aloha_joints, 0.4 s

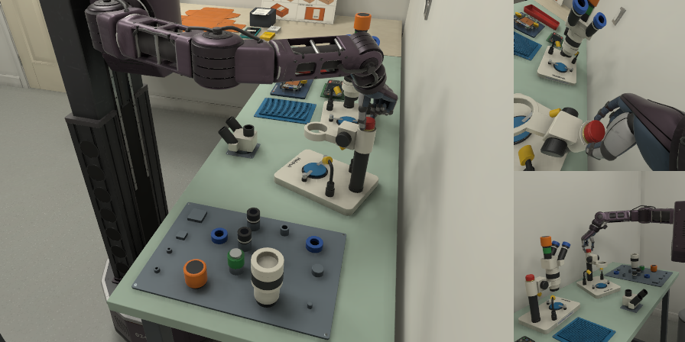R joints 91 28 -93 61 109 -57 -30, 625 -75 210, -3 -2 -100, 52 85 -3, 22, tips 9 16 105, 18 62 106, 6 38 58, -8 35 52, -19 34 47. Torso joints 690. Base. Camera 619 -914 651, -23 78 -59, 96 29 0
[1.585, 0.484, -1.618, 1.072, 1.910, -0.999, -0.523, 0.27, 0.009, 0.016, 0.105, 0.018, 0.062, 0.106, 0.006, 0.038, 0.058, -0.008, 0.035, 0.052, -0.019, 0.034, 0.047, 0.690, 0.000, 0.000, 0.000]

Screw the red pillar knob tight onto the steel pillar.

[1.585, 0.484, -1.618, 1.072, 1.910, -1.000, -0.523, 0.00, 0.002, 0.031, 0.104, 0.024, 0.048, 0.104, 0.006, 0.038, 0.058, -0.008, 0.035, 0.052, -0.018, 0.034, 0.048, 0.690, 0.000, 0.000, 0.000]
